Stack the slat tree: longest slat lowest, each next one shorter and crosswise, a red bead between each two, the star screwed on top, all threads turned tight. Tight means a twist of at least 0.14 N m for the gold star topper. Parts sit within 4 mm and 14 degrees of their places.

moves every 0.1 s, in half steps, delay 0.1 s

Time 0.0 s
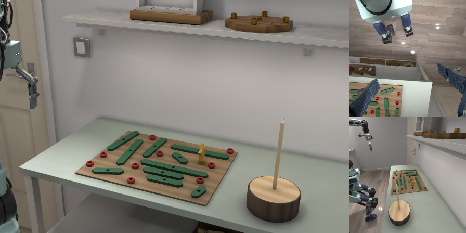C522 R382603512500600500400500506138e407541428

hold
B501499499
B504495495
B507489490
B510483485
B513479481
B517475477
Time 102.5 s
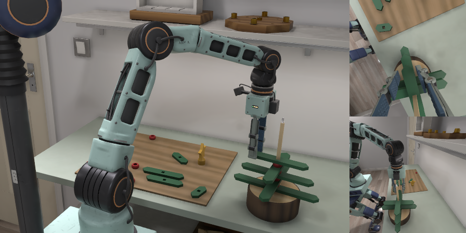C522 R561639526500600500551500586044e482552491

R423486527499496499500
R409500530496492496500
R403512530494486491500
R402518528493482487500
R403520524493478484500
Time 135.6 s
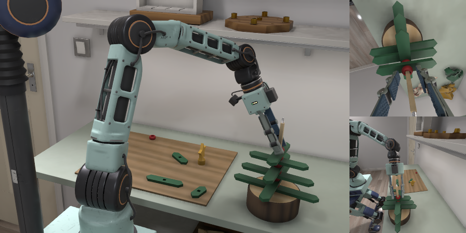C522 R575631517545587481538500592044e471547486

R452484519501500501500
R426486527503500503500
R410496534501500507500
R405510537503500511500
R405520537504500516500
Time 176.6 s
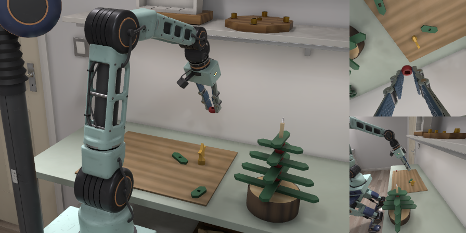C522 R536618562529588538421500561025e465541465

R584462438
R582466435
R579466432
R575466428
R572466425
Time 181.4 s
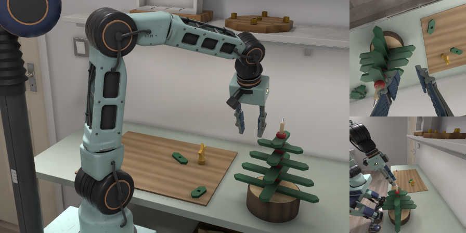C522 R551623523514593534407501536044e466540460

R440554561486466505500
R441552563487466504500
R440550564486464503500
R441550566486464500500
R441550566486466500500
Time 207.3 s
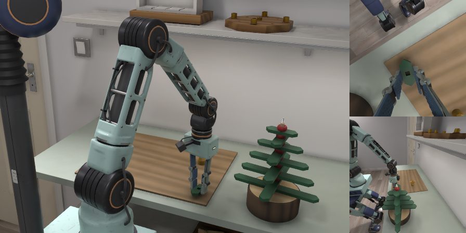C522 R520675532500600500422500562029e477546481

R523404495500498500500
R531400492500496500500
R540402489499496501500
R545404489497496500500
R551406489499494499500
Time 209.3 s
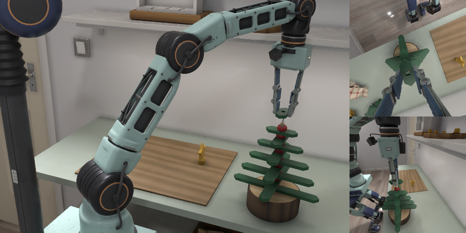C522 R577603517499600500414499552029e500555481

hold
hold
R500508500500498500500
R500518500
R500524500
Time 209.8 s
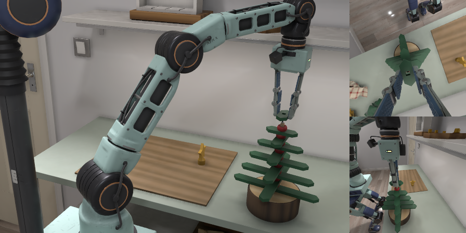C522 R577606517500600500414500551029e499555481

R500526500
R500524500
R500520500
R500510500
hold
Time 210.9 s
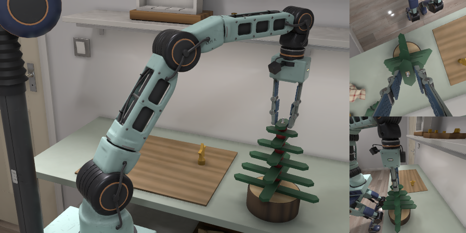C522 R577611517500600500414500551044e498554480

R499498499
R494492491
R485482481
R465472473
R445468472
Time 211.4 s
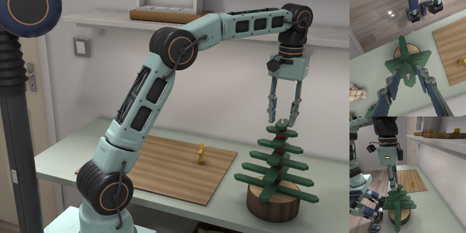C522 R575609514500600500414500551044e496552479

R431480492
R423502516500498500500
R423524541499496501500
R426538555499494501500
R434550564
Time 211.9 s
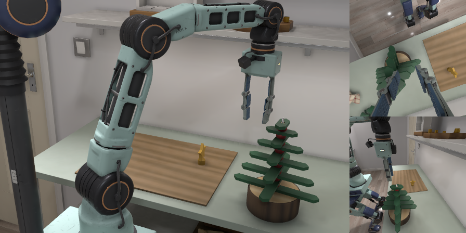C522 R553610519500600500413500548044e479544472

R438558568500494500500
R445560570501494501500
R451562570501494501500
R455566569500494500500
R454568570500494500500
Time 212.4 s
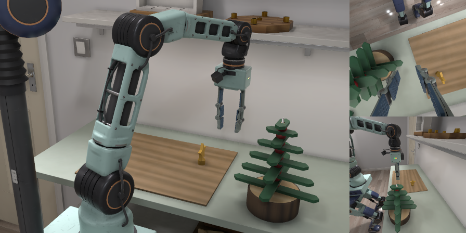C522 R539627538500600500410500544044e477545477

R455570569501496501500
R458570566501496501500
R459572564503494500500
R461576566501494499500
R461580563500494500500
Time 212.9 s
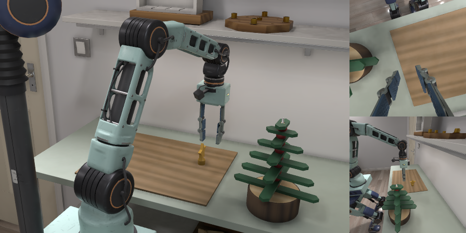C522 R528645555500600500408500540044e479548486

R465582559
R471580550503498500500
R475578541503498500500
R484562524
R494538511
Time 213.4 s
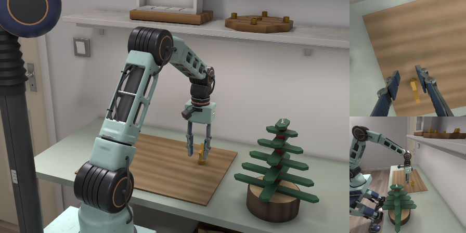C522 R520668569500600499407500537044e483557501

R500518503
R500506500
hold
hold
hold
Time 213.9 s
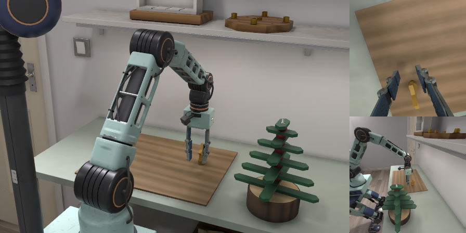C522 R520670569500600500407500537044e483558502

R503500509
R507502518
R512506533
R516508546
R518508550
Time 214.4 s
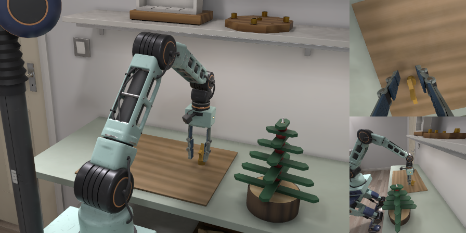C522 R522671576500600500407500537044e485562507

R518508547
R512506530
R507502516
hold
R500500503
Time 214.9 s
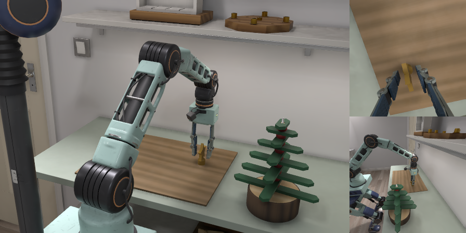C522 R525672583500600500407500537044e488568512

R500500500501500499460
R500500500500500500460
R500500500500500500460
R500502500500500500463
R500500500
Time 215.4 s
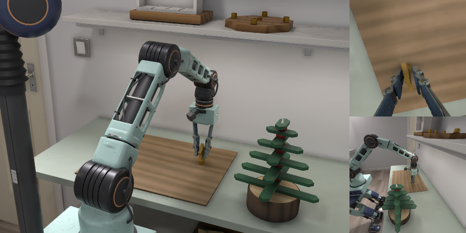C522 R525672583500600500407500537011e488568512

hold
hold
hold
hold
hold
R500486497
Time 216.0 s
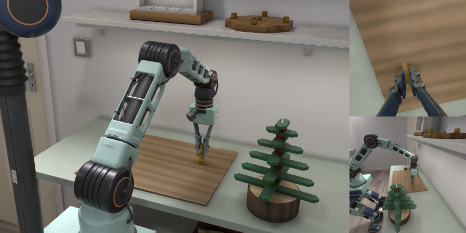C522 R525672583500600500407500537009e488568512

R500468492
R500450472500498500500
R499440448500494500500
R501442424500486500500
R506448411499478501500
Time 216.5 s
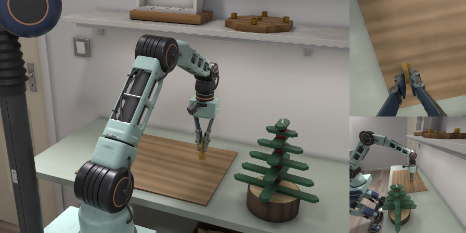C522 R525661575500600501406500534009e484558501

R510448407499470501500
R513446407497466500500
R515442410497464500500
R521436415497462500500
R528430423499462501500
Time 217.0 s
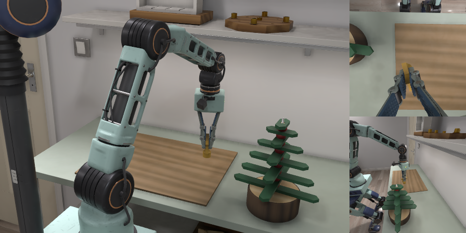C522 R528646550500600501400500505009e479546481

R532426427499462501500
R536424434497462500500
R539422440499464499500
R545420446499464499500
R550418451499462501500
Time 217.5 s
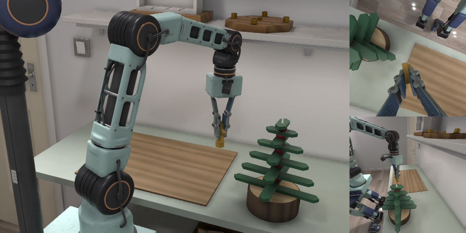C522 R537625531500600501405501470009e475543470

R554420458499462501500
R561420463500462500500
R567424466499464499500
R574426470499464499500
R582436479500468500500
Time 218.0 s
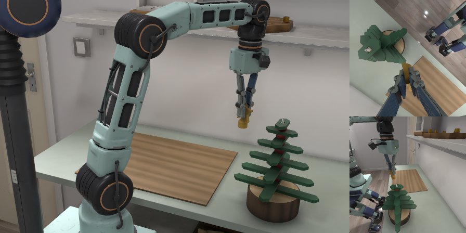C522 R553603520500600500421500438009e483545472

R589446483500472500500
R586468489500480500500
R581490494499488499500
R557510498
R530520502
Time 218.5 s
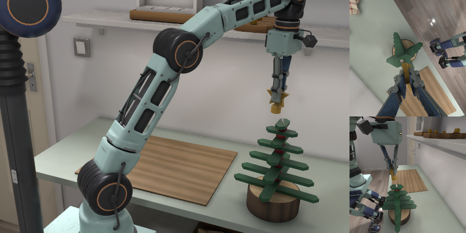C522 R573593516499600500434500425009e501555478

R510514502501500499500
hold
hold
hold
hold
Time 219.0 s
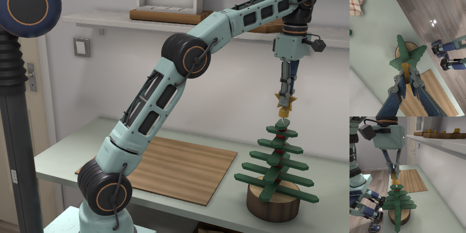C522 R577596516500600500435500424009e504557479

hold
R501504501
R501508501
R500510500
R500510500
R500512500
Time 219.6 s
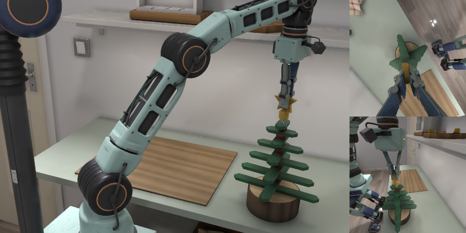C522 R577597516500600500435500424009e503556479

R500512500
R500512500
R500510500
hold
R500500500
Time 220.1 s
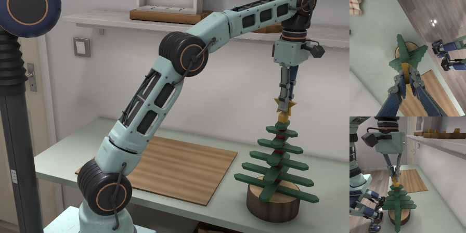C522 R577599516500600500435500424009e502556478

hold
hold
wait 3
R500500500500544500500
R500500500499590501500
R501500499499604501500
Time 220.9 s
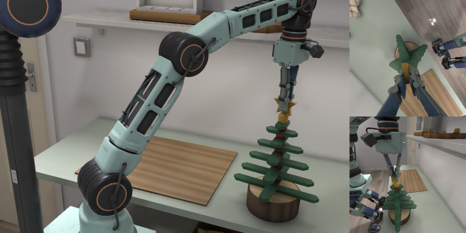C522 R577599516500600500419500441009e502556479

R501500499499606501500
R501500499500606500500
R501500499500606500500
R501500499499606501500
R501500499499608501500
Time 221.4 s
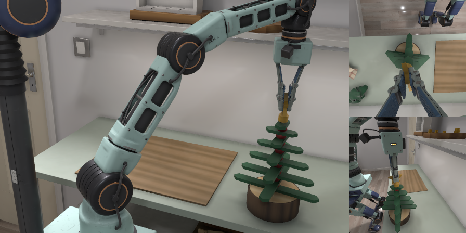C522 R577599516500600500407500536009e501556482

R500500497500606500500
R500500497500606500500
R501500499499606501500
R501500499499604501500
R500500497499606501500
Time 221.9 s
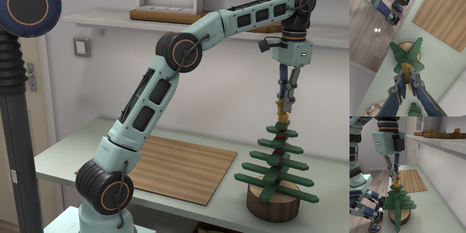C522 R577599516500600500471500596009e500556484

R500502497499606501500
R500502497499606501500
R499502499500606500500
R500502497500608500500
R500502497501598501540
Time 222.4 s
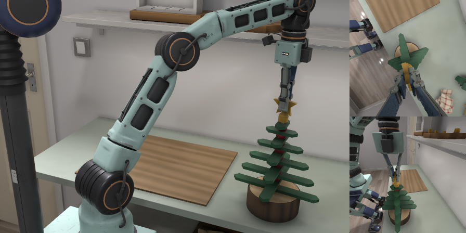C522 R577599517501600500565500576009e498556487

R500502497501550501540
R499502499499496501540
R500498500500456500540
R500500500500432500540
R500500500500412500529
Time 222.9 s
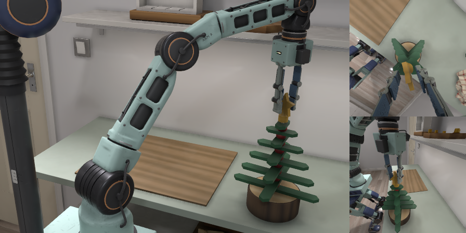C522 R577600516500600500579500561056e499557487

R500500500500398500500
R500498500501392499500
R501498499501390499500
R500500500500388500500
R501502501499390499500
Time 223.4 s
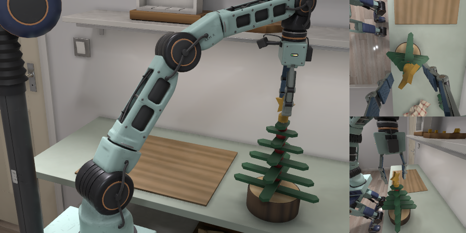C522 R577599516500600500493500600078e500556484

R501500501500388500500
R500500500500390500500
R500502500500392500500
R499500501500390500500
R500498500501394499500
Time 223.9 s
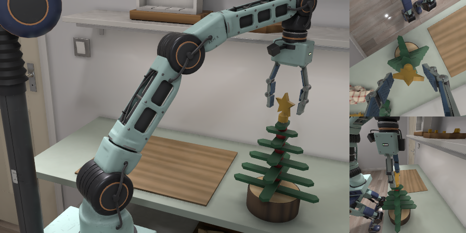C522 R577600516500600500410500544078e501556481

R500500500501400499460
R500500500500410500460
R501500501500426500460
R501500501500458500460
R500500500500494500460
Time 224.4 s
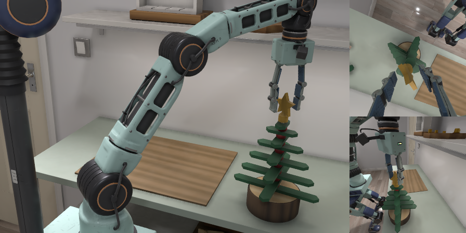C522 R577600516500600500405500468053e502556479

R500500500500542500460
R500502500500582500500
R500500500500602500500
R501500499500606500500
R501500499499604501500
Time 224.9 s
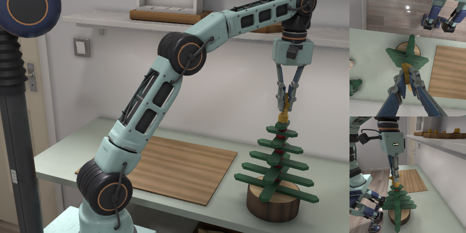C522 R577600516500600500402500522009e501555480

R501500499499604501500
R501500499500604500500
R500500497500604500500
R501500499499604501500
R501500499499604501500
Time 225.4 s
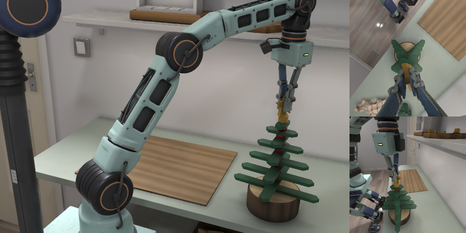C522 R577600516500600500465500594009e500556483

R500500497499602501500
R500500497499604501500
R500500497499604501500
R500500497499604501500
R499500499500602500500
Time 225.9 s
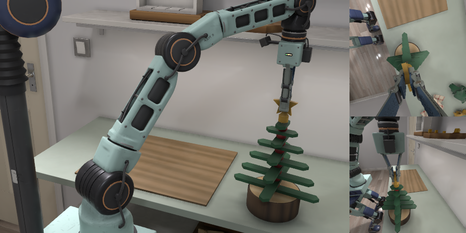C522 R577600516500600500558500581009e499556486

R499500499500594500540
R500500497500550500540
R500500497499496501540e501504507
R499500499500456500540e503502503
R500502503500432500540
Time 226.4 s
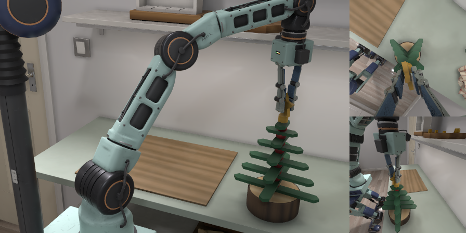C522 R577600516500600500586500550035e498557488

R501500499500412500536
R500500500500396500500
R500500500500390500500
R500498500500388500500
R501498499500390500500
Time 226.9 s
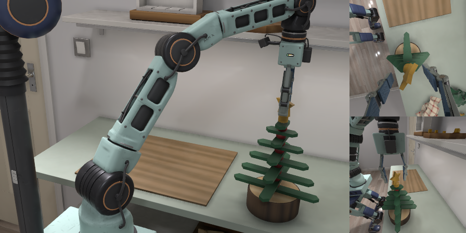C522 R577600516500600500514500599078e499556485

R500500500500390500500
R500502500500392500500
R500500500500392500500
R501500501500388500500
R501500501501390499500
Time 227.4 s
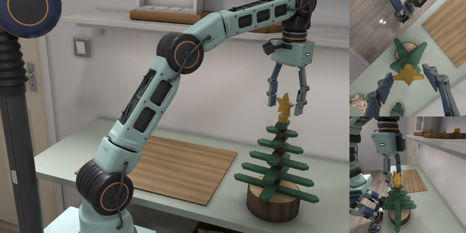C522 R577600516500600500428500570078e501556482

R500502500500394500500
R500500500500400500460
R500500500500410500460
R499500501500426500460
R500500500500458500460
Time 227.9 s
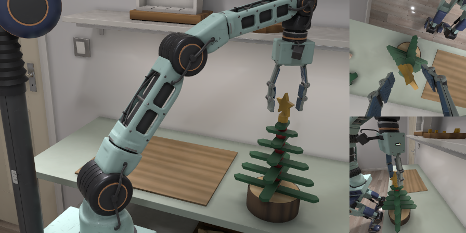C522 R577600516500600500404500474060e502556479

R500500500500486500460
R500500500500498500460
hold
hold
hold
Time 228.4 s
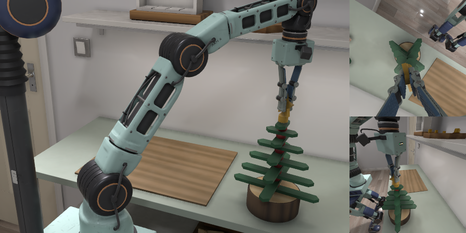C522 R577600516500600500408500462010e502556479

R500500500500544500500
R500500500500588500500
R500500500500602500500
R500500500500604500500
R501500499500604500500
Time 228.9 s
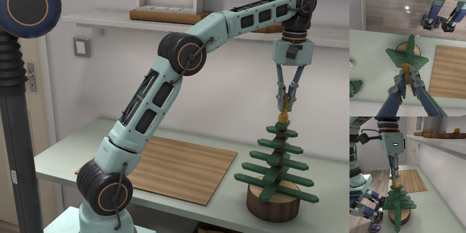C522 R577600516500600500402500522009e501556481

R501500499500606500500
R501500499500604500500
R501500499499604501500
R501500499499604501500
R501500499500604500500
